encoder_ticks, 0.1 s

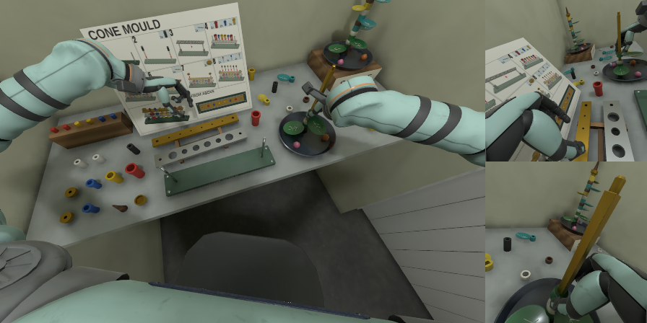R joints 75 60 -61 121 71 -105 155, 561 -149 93, 26 33 -91, 80 -60 1, 10, tips 13 24 104, 13 54 105, 6 38 53. L joints 49 80 -29 114 114 -63 41, 502 222 130, -18 -38 -91, -91 42 0, 21, tips 13 -16 105, 13 -62 105, 5 -37 62. Torso joints 170. Base. Camera 180 10 465, 45 8 -89, 12 -99 -3
2901,2729,1355,3421,2857,851,3807,10,13,24,104,13,54,105,6,38,53,2605,2959,1718,3342,3342,1327,2512,21,13,-16,105,13,-62,105,5,-37,62,170,0,0,2048

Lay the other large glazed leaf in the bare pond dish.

2875,2719,1345,3413,2816,870,3804,0,14,36,101,15,44,102,6,38,53,2605,2959,1718,3342,3342,1327,2512,21,12,-16,105,13,-62,105,5,-37,62,170,0,0,2048
